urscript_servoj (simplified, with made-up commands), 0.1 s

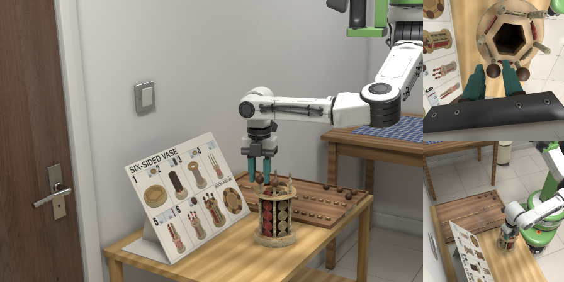R joints -95 71 91 90 -70 -89 -94, 667 353 203, 0 0 -100, -99 -15 0, 32. Torso joints 546. Base. Camera 29 1780 774, 47 -84 -28, -88 -48 -3
servoj([-1.6579, 1.2314, 1.5799, 1.5640, -1.2304, -1.5605, -1.6329])
rq_move(168)
set_torso([0.546])
set_base([0.000, 0.000, 0.0000])

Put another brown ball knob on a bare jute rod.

servoj([-1.6575, 1.2444, 1.5746, 1.5707, -1.2435, -1.5678, -1.6379])
rq_move(152)
set_base([0.000, 0.000, -0.0001])
